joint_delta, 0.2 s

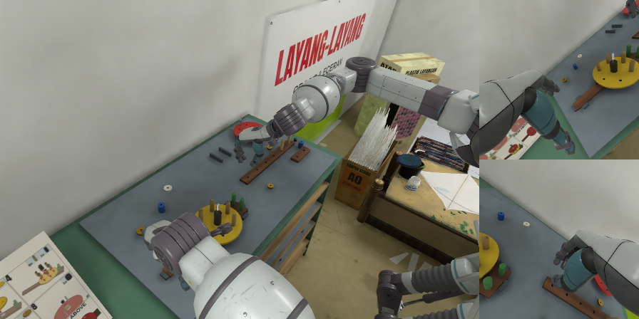R joints 114 33 -94 107 46 -83 88, 776 -35 968, 5 -1 -100, 98 -18 5, 23, tips 21 36 153, 34 80 155, 9 80 155. L joints 96 69 -65 90 88 -59 -8, 783 468 1001, -1 0 -100, -90 44 0, 119, tips 21 14 152, 34 -129 154, 9 -130 155. Torso joints 441. Base. Camera 499 808 1677, 27 -73 -63, -92 -39 7

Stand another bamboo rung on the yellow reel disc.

R504570496539506536457499t500500500m500500500 L501500500500500499500500t500500500i499499500m500500500 B500500500
